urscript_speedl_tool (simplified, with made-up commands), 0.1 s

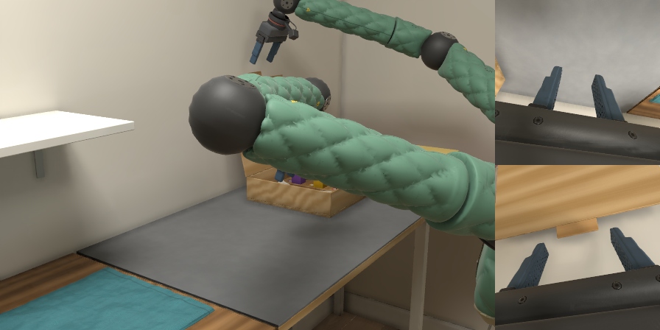R 47 130 1892, -37 88 28, -60 0 -80, 84. L 90 372 1353, -27 94 21, -61 0 -80, 41. Base. Camera 564, 0 25 97, 100 1 0

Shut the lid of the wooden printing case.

right: speedl(in_tool([-0.004, -0.002, 0.039, 0.00, 0.00, 0.00]), a=5)
right: rq_move(60)
left: speedl(in_tool([0.000, 0.000, 0.000, 0.00, 0.00, 0.00]), a=5)
left: rq_move(159)
set_base([0.000, 0.000, 0.00])
